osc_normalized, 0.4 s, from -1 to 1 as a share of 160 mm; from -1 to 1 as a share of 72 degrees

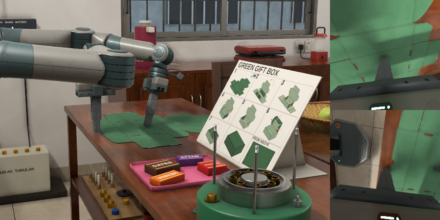R 488 -27 21, 0 0 -100, 100 3 0, 0. L 687 16 18, -28 -18 -94, 4 -98 18, 0. Camera 174 -1673 439, 32 93 -21, 95 -32 0

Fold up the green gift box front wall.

[0.068, -0.003, -0.030, 0.000, 0.000, 0.000, 0.99, 0.001, -0.002, 0.000, 0.000, 0.000, 0.000, 0.99]
